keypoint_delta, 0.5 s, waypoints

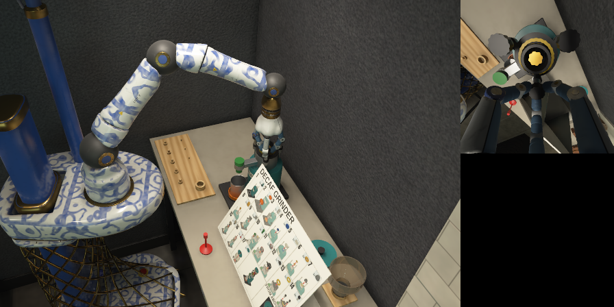R 140 905 1019, 0 100 -1, 74 -1 -67, 20, tips 0 -19 146, 16 9 146, -16 8 146. Base. Camera 1957, 1 67 74, 100 -2 0

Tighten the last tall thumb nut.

R500498501539501498465501502t500519490i476485484m525487484 B500500500
